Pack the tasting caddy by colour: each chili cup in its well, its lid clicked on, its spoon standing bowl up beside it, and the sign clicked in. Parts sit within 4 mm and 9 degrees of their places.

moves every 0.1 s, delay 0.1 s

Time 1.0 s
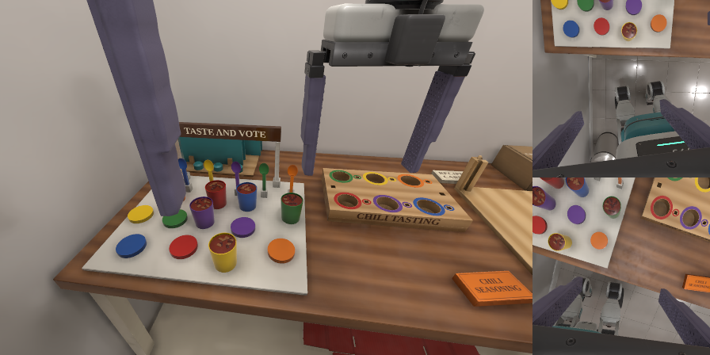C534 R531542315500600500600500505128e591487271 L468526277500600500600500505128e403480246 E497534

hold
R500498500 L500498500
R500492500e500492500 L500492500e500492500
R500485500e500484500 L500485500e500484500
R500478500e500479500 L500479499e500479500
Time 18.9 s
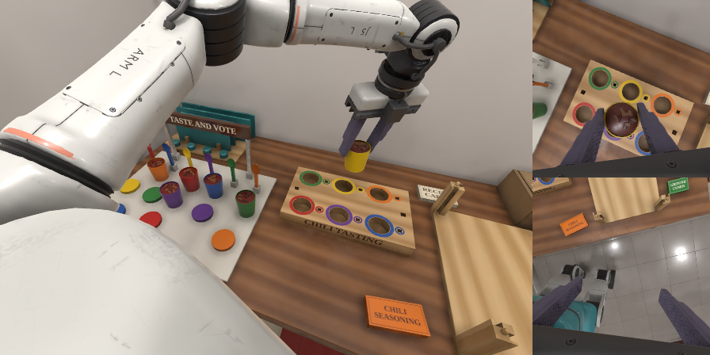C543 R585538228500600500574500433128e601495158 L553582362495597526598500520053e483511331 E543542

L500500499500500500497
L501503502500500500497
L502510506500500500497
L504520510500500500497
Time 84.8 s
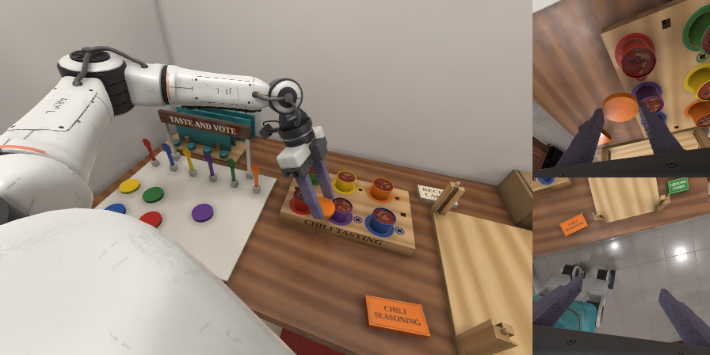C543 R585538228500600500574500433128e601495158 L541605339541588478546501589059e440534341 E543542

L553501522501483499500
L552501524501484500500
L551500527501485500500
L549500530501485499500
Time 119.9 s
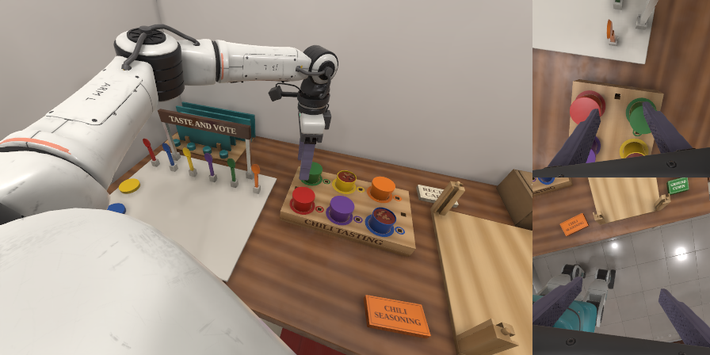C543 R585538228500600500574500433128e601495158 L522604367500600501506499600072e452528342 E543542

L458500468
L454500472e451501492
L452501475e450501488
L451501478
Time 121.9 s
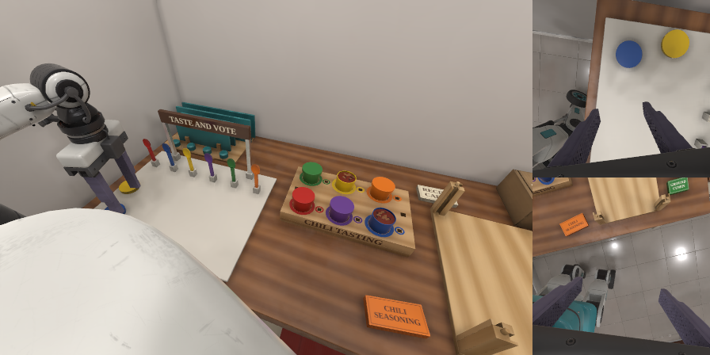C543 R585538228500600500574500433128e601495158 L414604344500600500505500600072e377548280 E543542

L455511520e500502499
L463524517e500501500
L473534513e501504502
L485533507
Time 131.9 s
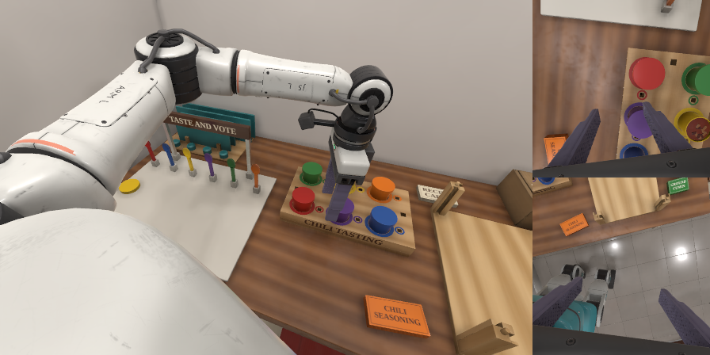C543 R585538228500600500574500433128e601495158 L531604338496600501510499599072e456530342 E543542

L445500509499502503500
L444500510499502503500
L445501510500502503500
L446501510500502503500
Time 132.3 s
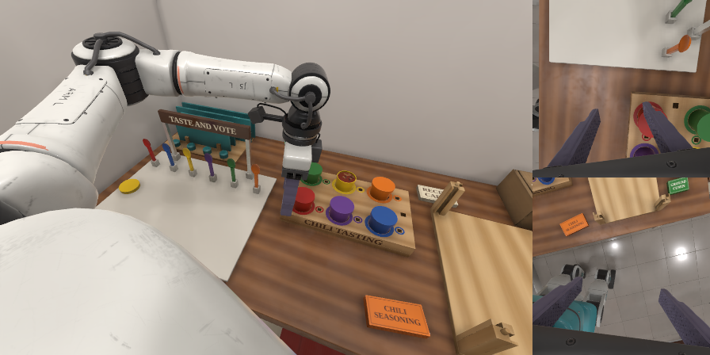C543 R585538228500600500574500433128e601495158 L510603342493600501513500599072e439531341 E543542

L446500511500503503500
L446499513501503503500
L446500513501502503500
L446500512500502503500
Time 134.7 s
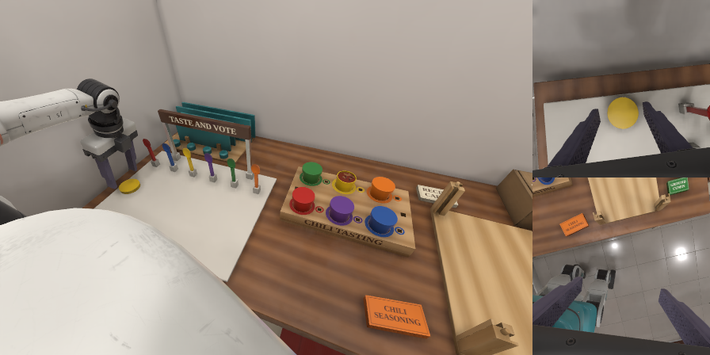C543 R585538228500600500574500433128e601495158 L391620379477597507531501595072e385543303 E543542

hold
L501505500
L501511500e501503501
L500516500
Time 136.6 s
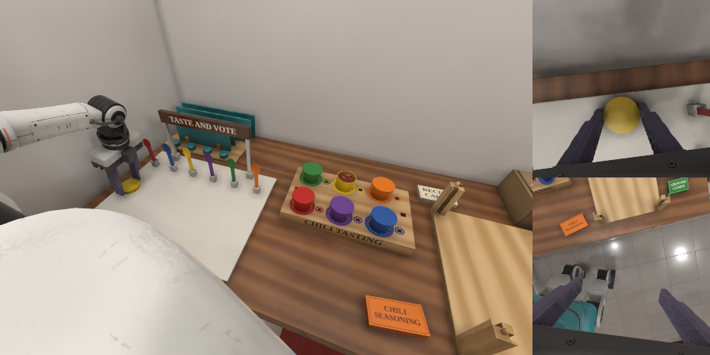C543 R585538228500600500574500433128e601495158 L391629379477597507531500595059e386543305 E543542

L501478499500501500500
L504465497500503500500
L507455495500505500500e495503491
L515454490500506500500e495504490
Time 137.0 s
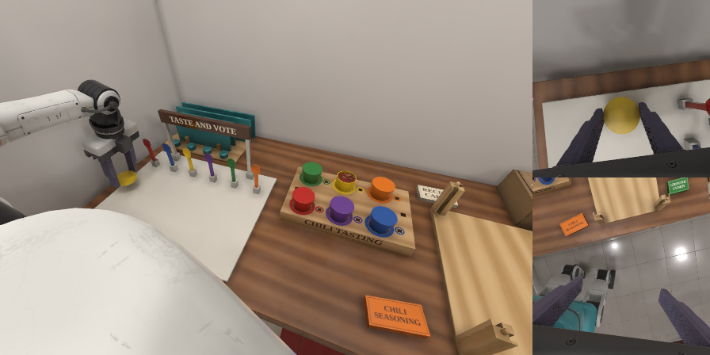C543 R585538228500600500574500433128e601495158 L393617378477597509534500594059e385543302 E543542

L524459485500506500500e497502494
L533472478499507501500e498500496
L541485473499508501500e498501496
L545495473499508500500e501502501
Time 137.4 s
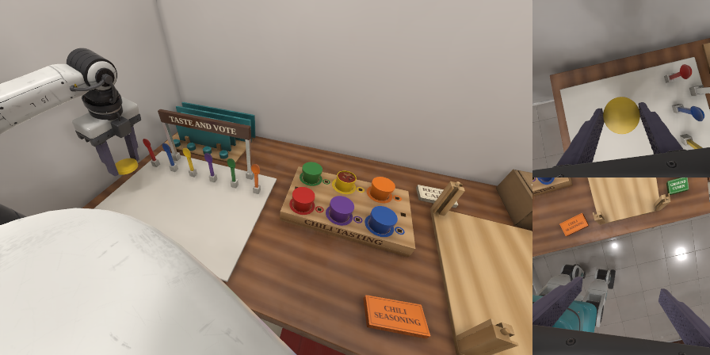C543 R585538228500600500574500433128e601495158 L407601369477597512545500589059e383544298 E543542

L548499476499508499500e503499506
L551501479499509499500e506498512
L552501482499509500500
L553501486499509499500
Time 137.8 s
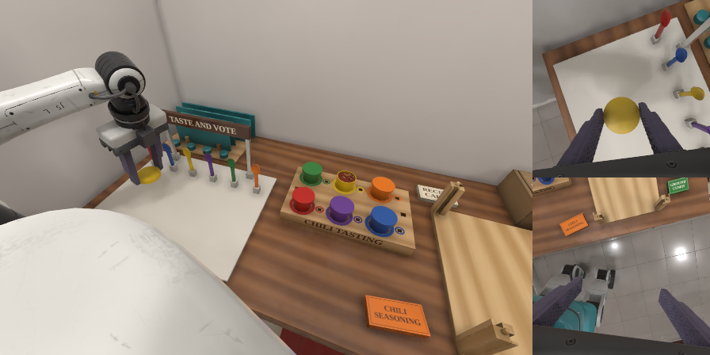C543 R585538228500600500574500433128e601495158 L426601361479597514555500583059e384544300 E543542

L553501488499509499500
L553501490500510499500
L553501492500510500500
L554500494499510500500
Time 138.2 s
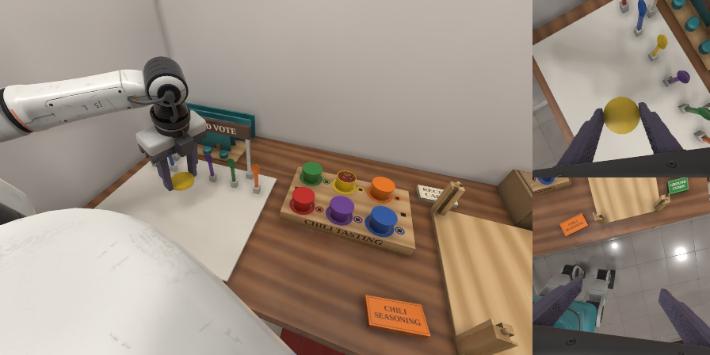C543 R585538228500600500574500433128e601495158 L452601355481597517568500573059e395539316 E543542

L554500496499510499500
L554500498500510499500
L554500498500510499500e541488528
L554500498500510499500
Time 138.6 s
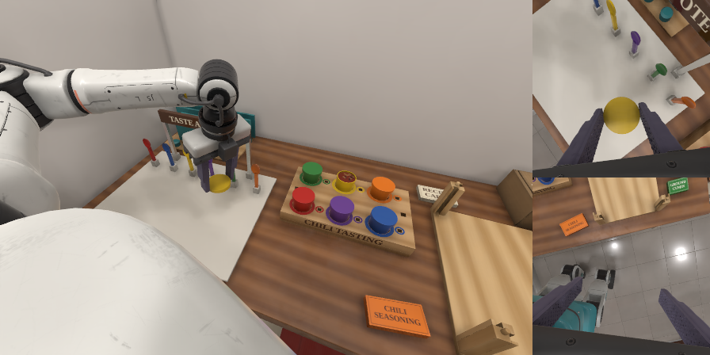C543 R585538228500600500574500433128e601495158 L473601354483597519577501564059e407536328 E543542

L554499500500510499500
L553500501500510499500
L554500502501509499500
L553500503501509499500
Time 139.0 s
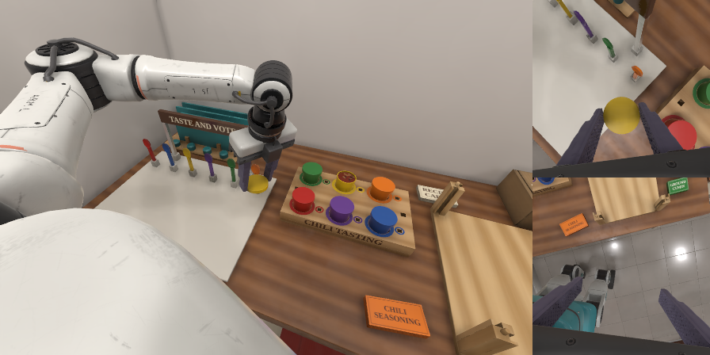C543 R585538228500600500574500433128e601495158 L496601354487597521586501552059e428532338 E543542

L553500506500509499500
L553500508500509499500
L553500510500509500500e548495501
L552500514501509500500
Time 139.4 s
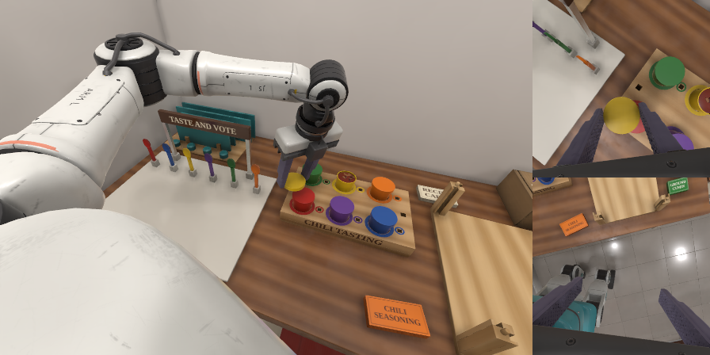C543 R585538228500600500574500433128e601495158 L523601357489597522592501538059e455530342 E543542

L552499517501508499500
L550500521501507499500
L548501525501507499500
L546504526501507499500
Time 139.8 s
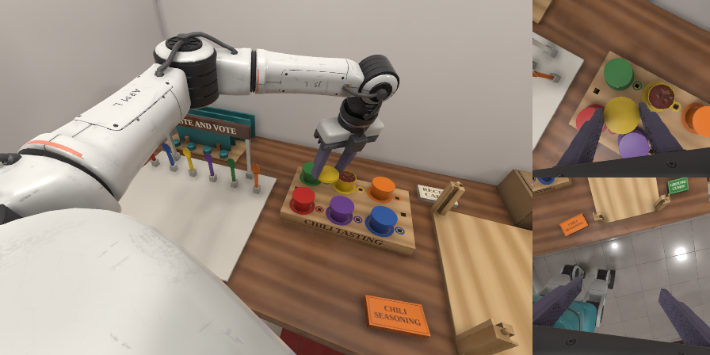C543 R585538228500600500574500433128e601495158 L543601365492597523596501529059e471530340 E543542

L542508525501506499500
L528514518501504499500
L513516510501503499500
L503511505
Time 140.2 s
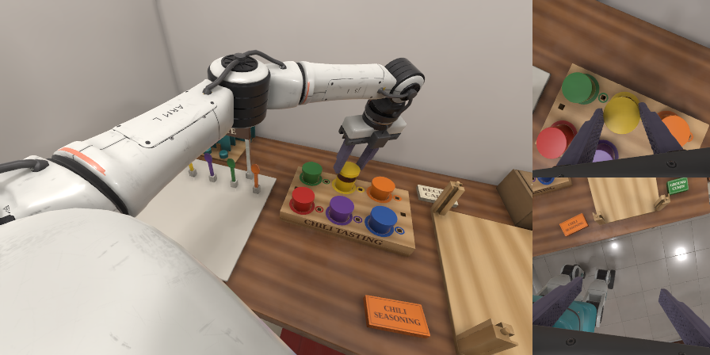C543 R585538228500600500574500433128e601495158 L558607373494597524598501521059e491536332 E543542

hold
hold
hold
L499505501
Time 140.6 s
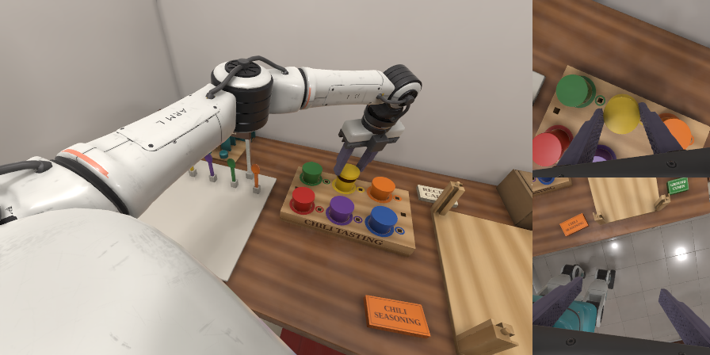C543 R585538228500600500574500433128e601495158 L558608374495597524598500521059e491536332 E543542

L499510501
L500511500
L501508500
L500507500
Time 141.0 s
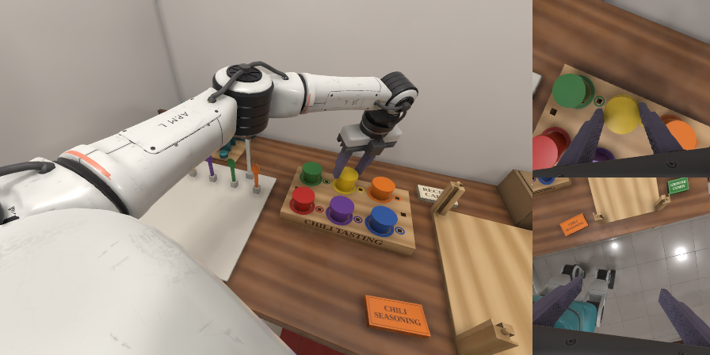C543 R585538228500600500574500433128e601495158 L558611374495597524598500521059e491538332 E543542

L499507500
L499507500
L500509501
L500512501
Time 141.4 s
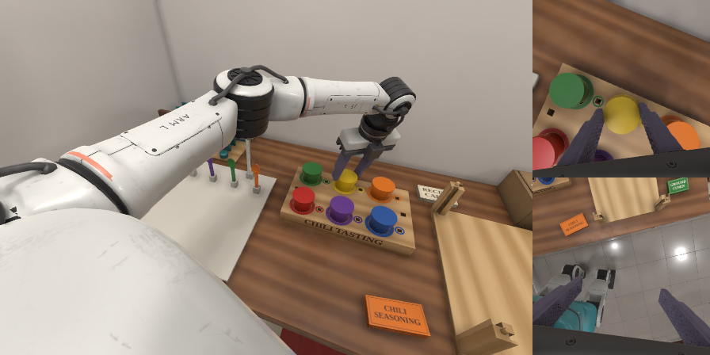C543 R585538228500600500574500433128e601495159 L558613374495597524598500521059e492539332 E543542

L499514502
L499516502
L499516502
hold
hold
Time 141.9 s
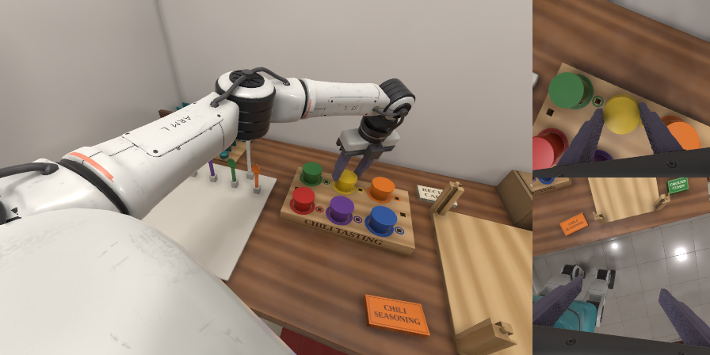C543 R585538228500600500574500433128e601495159 L559614375495597525598500521059e492540332 E543542

L499508501
L500501500500500500513
L500500500
hold
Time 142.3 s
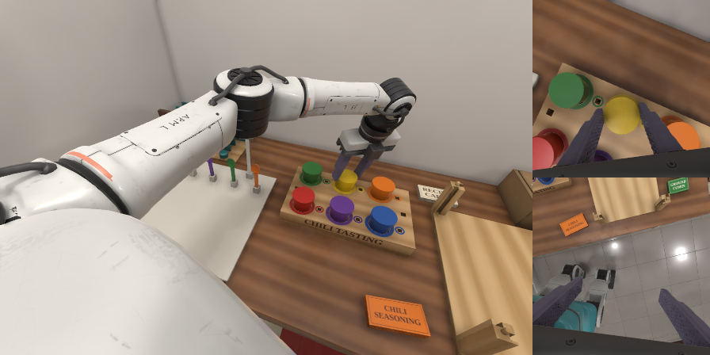C543 R585538228500600500574500432128e601495158 L558613374495597525598500521059e491539332 E543542

hold
hold
hold
L500489500
L498477500499498500500
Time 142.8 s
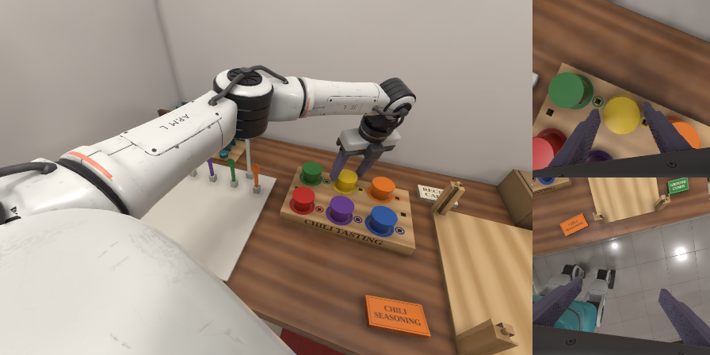C543 R585538228500600500574500433128e601495158 L558613374495597525598500521072e491539332 E543542

L491464497498494500500
L481459494498491500460
L466469490497489499460
L453484488497487499460
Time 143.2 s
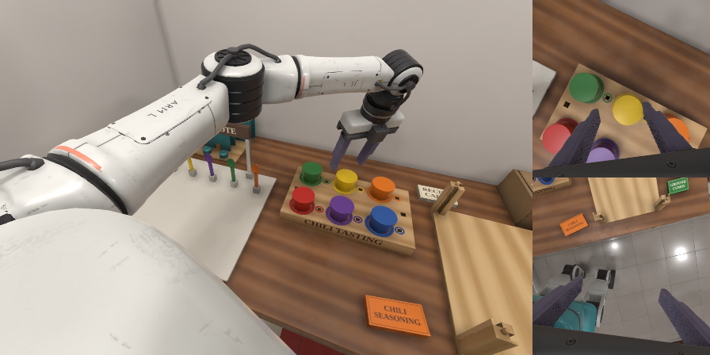C543 R585538228500600500574500433128e601495158 L554599373493597522596500529072e487532334 E543542

L445495491496486499500
L444499494496485499473
L444501498496484499500
L444501501495484499500
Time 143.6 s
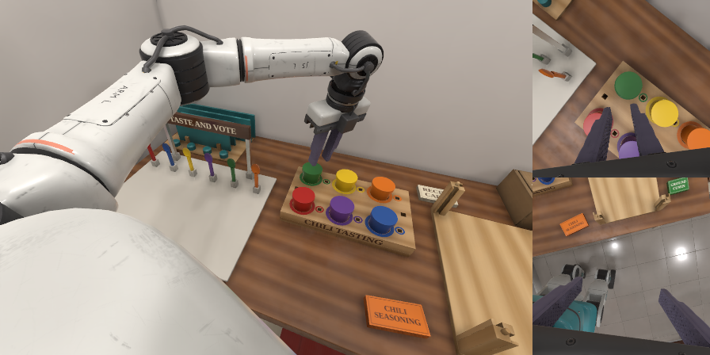C543 R585538228500600500574500433128e601495158 L532595369492598517588499548032e464529341 E543542

L444501504495483498500
L445501506496483498500e451500496
L445501507496483498500
L446501508497483498500
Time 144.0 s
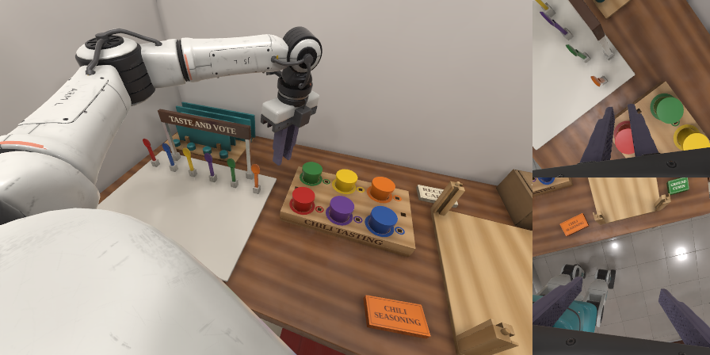C543 R585538228500600500574500433128e601495158 L507595370492599509573499568024e441530341 E543542

L446501509497484498500
L447500511498485498500
L448500515498486497500
L449500519498487497500
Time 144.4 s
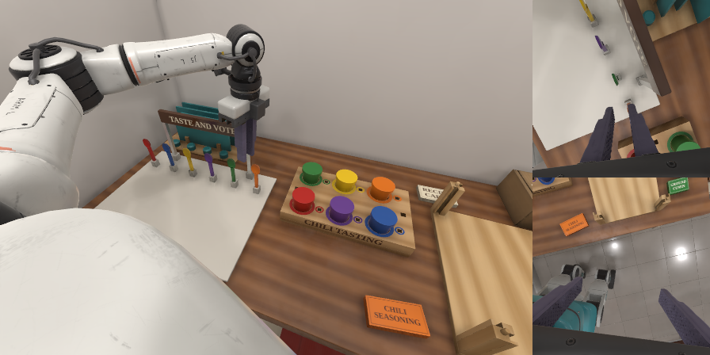C543 R585538228500600500574500433128e601495158 L481595375496600503552500585024e417534334 E543542

L452500523498488498500
L456501525499489499500
L468504520500492499500
L481506513500496500500
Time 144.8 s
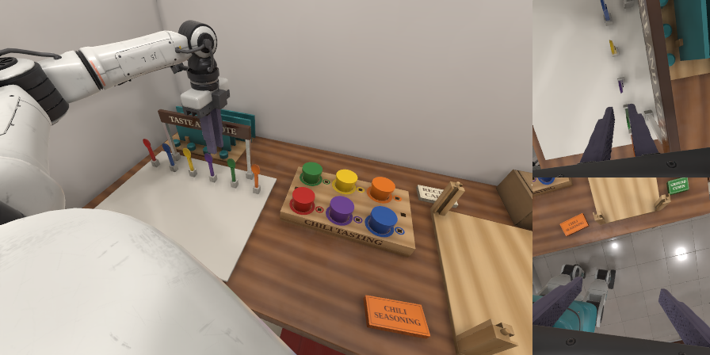C543 R585538228500600500574500433128e601495158 L461596385499600500536500593024e410535329 E543542

L491505506
hold
hold
hold
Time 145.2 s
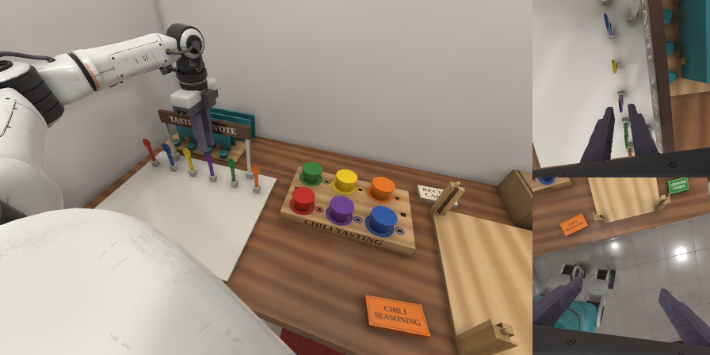C543 R585538228500600500574500433128e601495158 L457597387499600500534501594024e410536329 E543542

L501508500
L501516500
L500523499
L500527499
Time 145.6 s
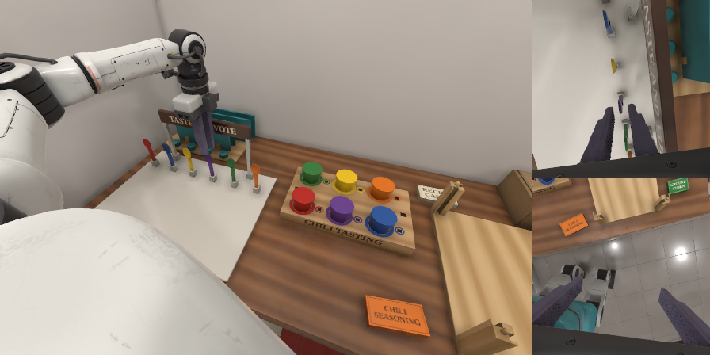C543 R585538228500600500574500433128e601495158 L457601387499600500534500594024e410536329 E543542

L500526500
L500521500
L500513500
L500507500
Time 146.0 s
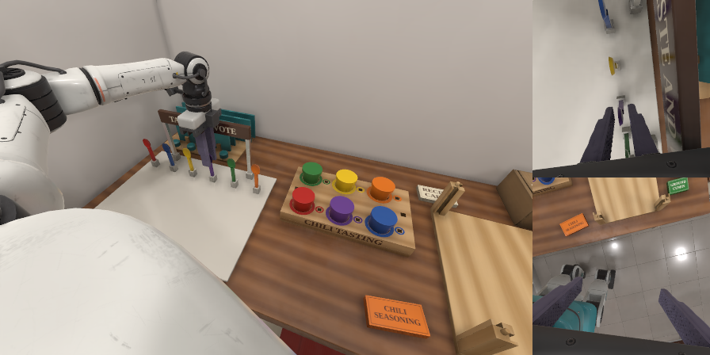C543 R585538228500600500574500433128e601495158 L457612387499600500534501594024e410538329 E543542

hold
hold
L500500500500499500484
hold
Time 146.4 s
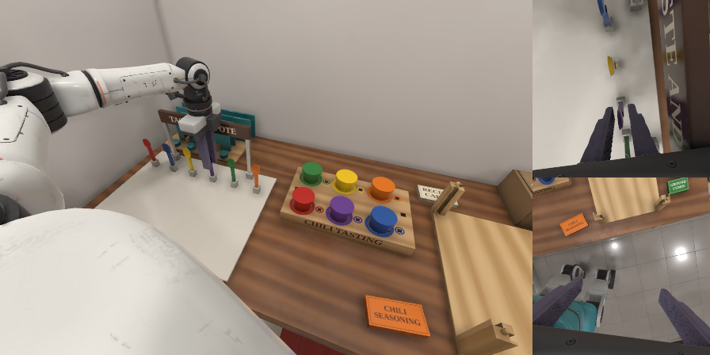C543 R585538228500600500574500433128e601495158 L457613387499600500534500594024e410538329 E543542

hold
L500501500
hold
hold
L500491500500501500497
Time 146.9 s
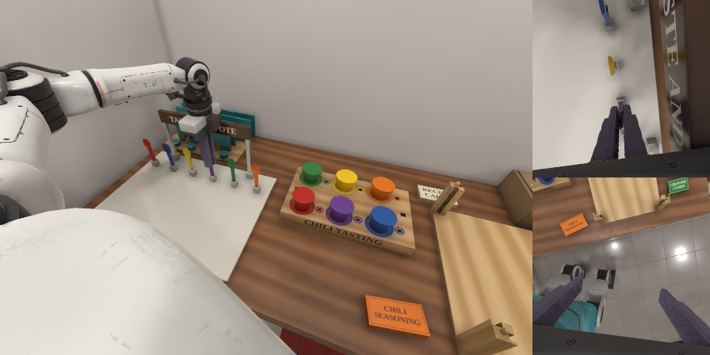C543 R585538228500600500574500433128e601495158 L457613387499600500534500594008e410538330 E543542

L500480500
L501467500
L502458497
L507454492e501490499
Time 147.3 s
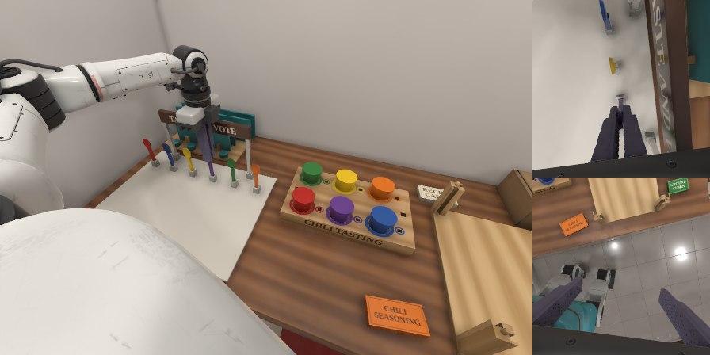C543 R585538228500600500574500433128e601495158 L458603387499600500534500594008e409537329 E543542

L514456485e503488501
L525468475
L533483468
L539493467
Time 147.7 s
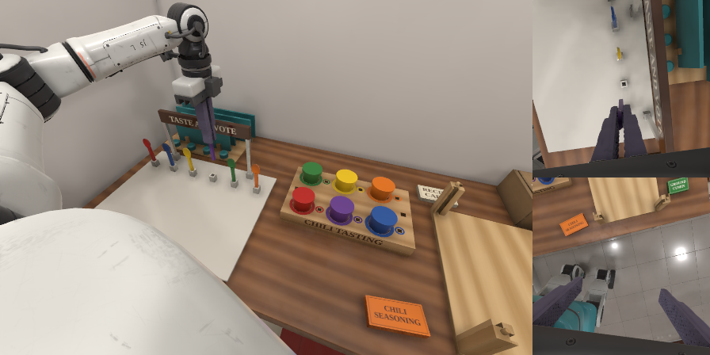C543 R585538228500600500574500433128e601495158 L466586378499600501534500594008e411533330 E543542

L542498468
L545500470
L546501473
L547501475
